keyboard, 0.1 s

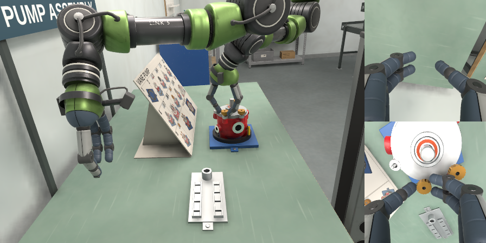R 111 342 818, 1 100 0, 91 -1 -42, 20, tips 0 -22 144, 12 15 145, -12 16 145. L -179 265 431, 0 100 0, 2 0 -100, 30, tips 0 24 145, 12 -23 147, -12 -23 146. Base. Camera 1319, -4 41 91, 100 9 0

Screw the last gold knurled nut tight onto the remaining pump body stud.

R> a1 q6 thumb 0 -2 0 middle 0 1 0
